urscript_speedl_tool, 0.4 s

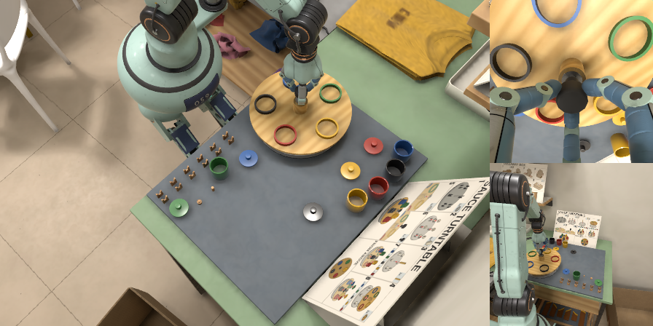R 77 1017 711, 0 100 0, 84 0 -54, 26, tips 0 -20 146, 19 10 145, -18 11 145. Base. Camera 1171, -6 89 45, 100 7 0

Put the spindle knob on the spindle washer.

speedl(in_tool([0.001, 0.001, 0.001, 0.01, 0.00, 2.20]), a=5)
rq_move(235)
set_thumb([0.000, 0.000, 0.000])
set_index([-0.001, 0.002, -0.001])
set_middle([0.000, 0.000, 0.000])
set_base([0.000, 0.000, 0.000])
